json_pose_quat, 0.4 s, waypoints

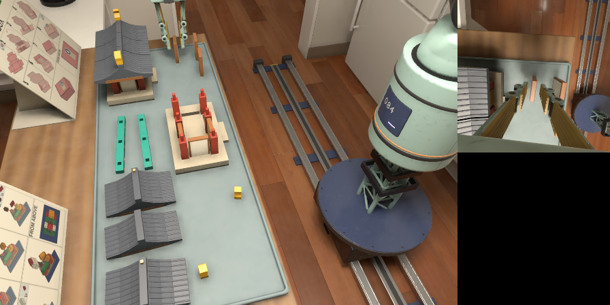R 751 -477 84, 0 0 -100, -100 9 0, 36. Camera 820 652 771, -15 -63 -76, -97 23 0
{"arm": {"position": [0.751, -0.477, 0.084], "rotation": [0.001, 0.674, -0.739, -0.002], "gripper": 0.036}}

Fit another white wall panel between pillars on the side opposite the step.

{"arm": {"position": [0.751, -0.476, 0.082], "rotation": [0.001, 0.674, -0.739, 0.000], "gripper": 0.000}}
